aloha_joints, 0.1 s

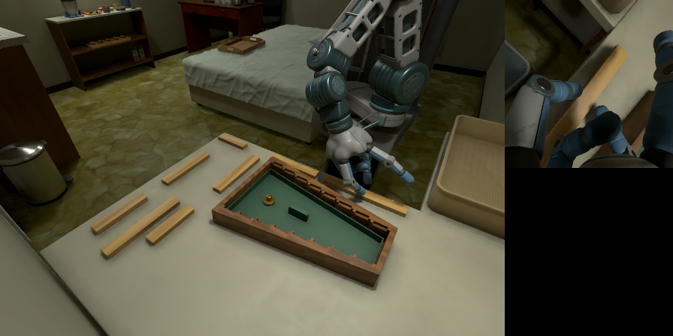R joints -58 87 15 134 -39 42 -8, 399 195 39, -4 55 -84, 100 6 0, 30, tips 0 -25 157, 107 0 151, 0 24 158, 23 0 98. Torso joints 498. Base. Camera 973 308 507, -59 -51 -63, -64 76 -1
[-1.013, 1.512, 0.268, 2.347, -0.676, 0.738, -0.146, 0.19, 0.000, -0.025, 0.157, 0.107, 0.000, 0.151, 0.000, 0.024, 0.158, 0.023, 0.000, 0.098, 0.498, 0.000, 0.000, 0.000]

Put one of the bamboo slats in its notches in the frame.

[-1.015, 1.511, 0.267, 2.347, -0.674, 0.736, -0.145, 0.19, 0.000, -0.025, 0.157, 0.106, 0.000, 0.151, 0.000, 0.024, 0.158, 0.023, 0.000, 0.098, 0.498, 0.000, 0.000, 0.000]
